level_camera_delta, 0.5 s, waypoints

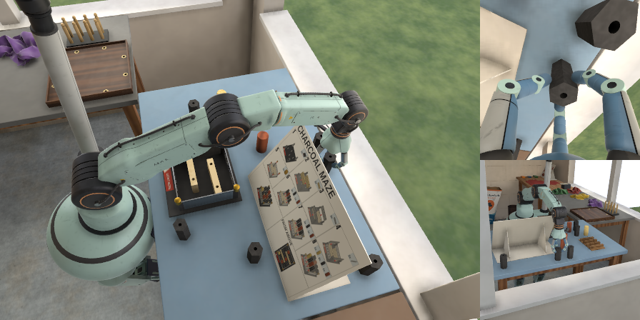R 312 859 569, 2 100 1, 98 -2 18, 36, tips 0 -23 146, 24 13 147, -25 14 147. Base. Camera 932, 1 84 55, 100 -1 0

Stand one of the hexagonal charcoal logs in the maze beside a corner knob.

R499461501500500499484t500508497i485492495m514492495 B500500500
